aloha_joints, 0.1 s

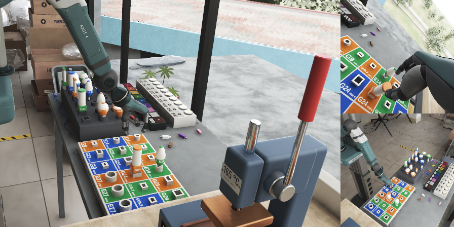R joints -92 49 105 -12 0, 24 581 212, 0 1 -100, -3 100 1, 30, tips 15 16 124, 15 77 125, 7 44 72. Torso joints 937. Base. Camera 1017 191 787, -80 42 -42, 42 90 10
[-1.606, 0.854, 1.841, -0.207, 0.001, 0.31, 0.015, 0.016, 0.124, 0.015, 0.077, 0.125, 0.007, 0.044, 0.072, 0.937, 0.000, 0.000, 0.000]

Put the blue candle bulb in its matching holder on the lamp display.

[-1.663, 0.795, 1.892, -0.190, -0.005, 0.31, 0.015, 0.016, 0.124, 0.015, 0.078, 0.125, 0.007, 0.044, 0.074, 0.937, 0.000, 0.000, 0.000]
